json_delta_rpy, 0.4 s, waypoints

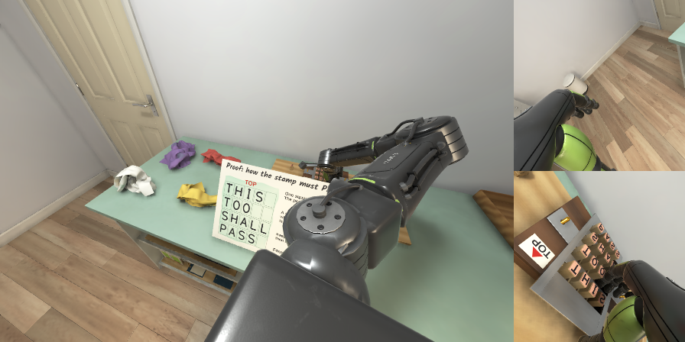R 45 -748 48, -36 -2 -93, 14 -99 -3, 72, tips 15 3 124, 21 91 125, 4 90 125, -13 89 121, -28 91 108. L 524 267 374, 0 0 -100, -100 0 0, 96, tips 15 12 123, 21 -106 124, 4 -106 125, -13 -107 122, -28 -104 102. Base. Head -60 40. Camera 63 -76 614, 38 -66 -65, -87 -50 0

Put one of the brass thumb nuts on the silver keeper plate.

{"right": {"position": {"x": -0.2, "y": -0.1, "z": 6.1}, "grip": 0.73, "index": {"index_x": 0.4, "index_y": -0.9, "index_z": 0.0}, "middle": {"middle_x": 0.0, "middle_y": -0.4, "middle_z": 0.0}, "ring": {"ring_x": 0.0, "ring_y": 1.3, "ring_z": -0.1}, "little": {"little_x": 0.1, "little_y": 1.0, "little_z": -0.3}}, "left": {"position": {"x": -0.2, "y": 0.3, "z": 0.0}}, "base": {"forward": 0.1, "left": 0.0, "turn_left": 0.0}, "head": {"pan": 0.1, "tilt": -0.1}}
